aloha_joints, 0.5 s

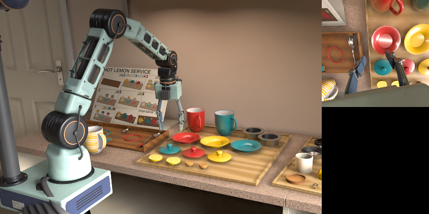R joints 15 29 9 94 -3 53 -19, 559 -65 888, 6 2 -100, 24 -97 -1, 71. Torso joints 258. Base. Camera -829 -866 1411, 82 50 -27, 50 -86 -6
[0.253, 0.512, 0.152, 1.644, -0.055, 0.931, -0.333, 0.51, 0.258, 0.000, 0.000, 0.000]

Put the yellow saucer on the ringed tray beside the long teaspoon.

[0.530, 0.640, 0.237, 1.404, -0.013, 1.014, -0.891, 0.88, 0.258, 0.000, 0.000, 0.000]
